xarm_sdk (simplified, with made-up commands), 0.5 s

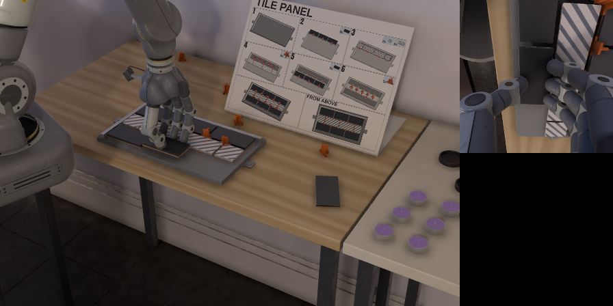R 433 47 54, 0 0 -100, 93 36 0, 26, tips 0 -25 176, 30 24 178, 0 24 178, -30 24 178. Base. Camera -239 -1129 906, 49 67 -56, 80 -60 -2
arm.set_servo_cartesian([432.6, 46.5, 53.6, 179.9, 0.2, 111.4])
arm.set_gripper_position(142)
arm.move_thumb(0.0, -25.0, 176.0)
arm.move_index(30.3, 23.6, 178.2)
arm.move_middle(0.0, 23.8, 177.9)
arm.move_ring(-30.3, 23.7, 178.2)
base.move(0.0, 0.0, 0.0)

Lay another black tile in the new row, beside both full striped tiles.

arm.set_servo_cartesian([432.2, 46.5, 44.0, 180.0, 0.2, 110.9])
arm.set_gripper_position(60)
arm.move_thumb(0.0, -13.7, 172.1)
arm.move_index(30.3, 18.3, 176.8)
arm.move_middle(0.0, 20.1, 176.9)
arm.move_ring(-30.3, 19.0, 176.9)
base.move(0.2, 0.0, 0.0)
